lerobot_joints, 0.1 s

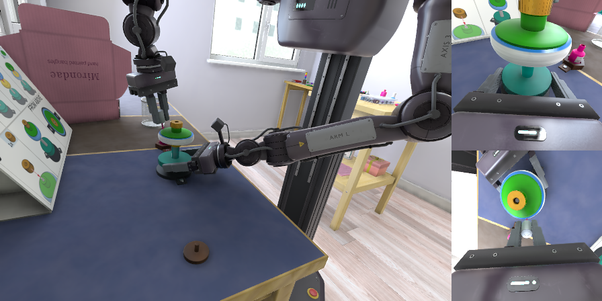R joints 91 32 -114 86 -72 13 -137, 465 -172 988, -21 2 -98, 96 18 -20, 18. L joints 12 18 -68 77 10 2 -158, 442 -126 877, 60 -74 -31, -78 -63 0, 90. Torso joints 885. Base. Camera 720 385 1173, -61 -68 -40, -77 62 12
{"right_j1.pos": 91.0, "right_j2.pos": 31.6, "right_j3.pos": -114.2, "right_j4.pos": 86.1, "right_j5.pos": -72.4, "right_j6.pos": 12.7, "right_j7.pos": -136.5, "right_grip.pos": 17, "left_j1.pos": 11.7, "left_j2.pos": 17.8, "left_j3.pos": -68.1, "left_j4.pos": 77.2, "left_j5.pos": 10.2, "left_j6.pos": 2.2, "left_j7.pos": -157.8, "left_grip.pos": 82, "t1.pos": 885.3, "forward.pos": 0.0, "left.pos": 0.0, "turn_left.pos": 0.0}

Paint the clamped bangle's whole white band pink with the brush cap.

{"right_j1.pos": 91.3, "right_j2.pos": 36.9, "right_j3.pos": -113.4, "right_j4.pos": 93.6, "right_j5.pos": -68.5, "right_j6.pos": 7.0, "right_j7.pos": -134.4, "right_grip.pos": 11, "left_j1.pos": 11.8, "left_j2.pos": 17.7, "left_j3.pos": -68.1, "left_j4.pos": 77.1, "left_j5.pos": 10.0, "left_j6.pos": 2.4, "left_j7.pos": -157.6, "left_grip.pos": 76, "t1.pos": 885.3, "forward.pos": 0.0, "left.pos": 0.0, "turn_left.pos": 0.0}
